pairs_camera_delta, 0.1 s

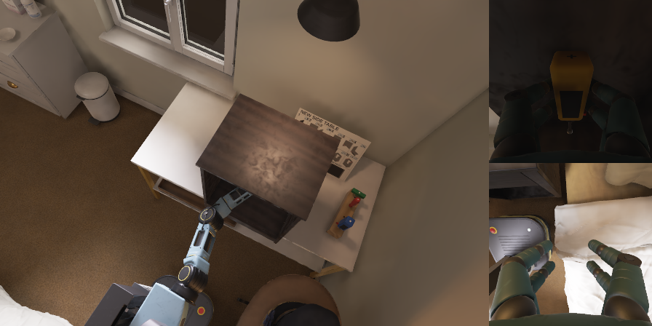R -422 1190 1375, -8 40 91, -48 79 -39, 50, tips 18 -33 131, 19 33 131, -19 33 132, -19 -33 131. L 61 -42 1305, -11 -52 -85, 45 -79 42, 34, tips 18 26 130, 19 -25 130, -19 -25 130, -19 26 131. Base. Camera 2448, 8 -40 -91

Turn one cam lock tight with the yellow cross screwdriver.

R: position x=+0 y=+0 z=+0 rotation rx=+0.1 ry=+0.0 rz=+0.0 grip=-1 index index_x=+0 index_y=+0 index_z=+0 middle middle_x=+0 middle_y=+0 middle_z=+0 | L: position x=-1 y=-1 z=-1 grip=-15 thumb thumb_x=+0 thumb_y=-38 thumb_z=-19 index index_x=+0 index_y=+53 index_z=-45 middle middle_x=+0 middle_y=+52 middle_z=-46 ring ring_x=+0 ring_y=-54 ring_z=-42 | base forward=+0 left=+0 turn_left=+0.0
